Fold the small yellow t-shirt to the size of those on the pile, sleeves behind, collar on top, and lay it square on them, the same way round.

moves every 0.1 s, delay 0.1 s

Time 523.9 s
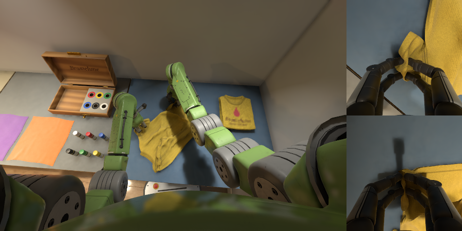C563 R504689369501600499575499434003t518489644i518508643m482509643r482490643e531622298 L452689330500600500575500434005t518511643i518490644m482490644r482510643e451628252 E494563

Rt500501500i500498500m500498500r500504499 Lt500501501i500503500m500504499r500498501
R503504497t500506498i500491497m500491497r500512496 L501503498t500495498i500513495m500514495r500489496
Rt500512495i500483493m500483493r500520491 Lt500488495i500521490m500523489r500481491
R503504497t500520490i500475486m500474486r500527485 Lt500483492i500527485m500527485r500474486
Rt500519490i500476486m500474485r500527484 Li500523487m500524487r500476487
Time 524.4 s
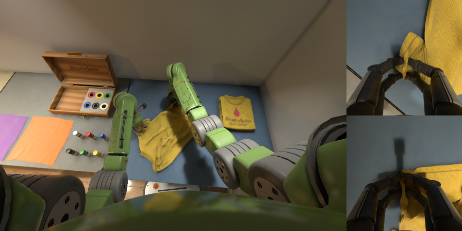C563 R505689369501600499575499434000t518489644i518505643m482508643r482491644e531623297 L452689329500600500575500434001t518510643i518493643m482492644r482508643e451628252 E494563

R503503497t500521489i500474484m500472483r500530482 Lt500481490i500527483m500528483r500471483
R503503496m500472483 Lt500480490i500529482m500529482r500470482
Rt500521489
R503504496m500471483 Lm500530482
Ri500473483r500531481 Lt500480489
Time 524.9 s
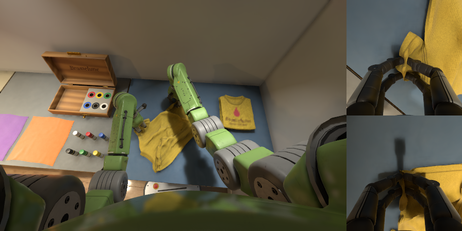C563 R506689368501600499575499434000t518489644i518505643m482507643r482491644e532623297 L452689329500600500575500434000t518509644i518493643m482492644r482508643e451628252 E494563

hold
Lm500530481
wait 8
R502499498 L499497501
R502494500 L497493502
R501491502500499500500m500471482 L496492503
R501491503t500521489 L496492502
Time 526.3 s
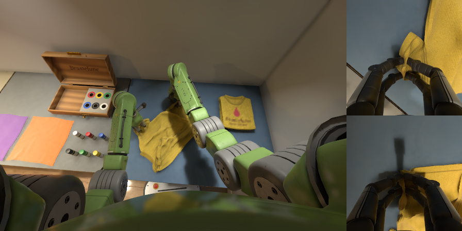C563 R506688368501600499575499434000t518490644i518505643m482507643r482491644e532623296 L452687330500600500575500434000t518509644i518493644m482493644r482508643e451627252 E494563

R501494504 L495494502
R500496505 L495496502
R500497505 L495498503
R501498506t500522488 L495498504
R501498508 L494498504
